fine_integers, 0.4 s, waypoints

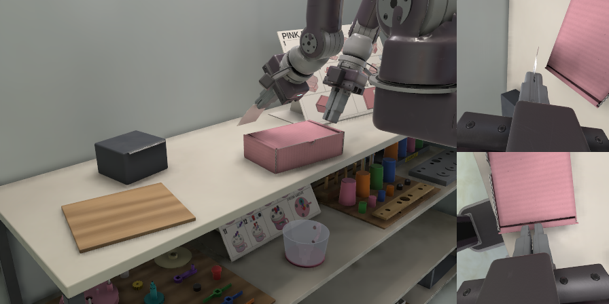R 405 -104 82, 7 43 -90, 99 -15 1, 7. L 459 86 148, 74 -7 -67, -67 5 -74, 0. Base. Camera -221 797 404, 70 -62 -36, -67 -74 -3
40503,-10382,8234,-21243,-18365,-4951,703,45872,8582,14814,-16628,18112,-8108,16,0,0,0

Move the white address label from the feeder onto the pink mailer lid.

40493,-10469,8226,-21239,-18359,-4958,852,39249,-958,13553,-15245,18313,-9304,0,-5,-6,2
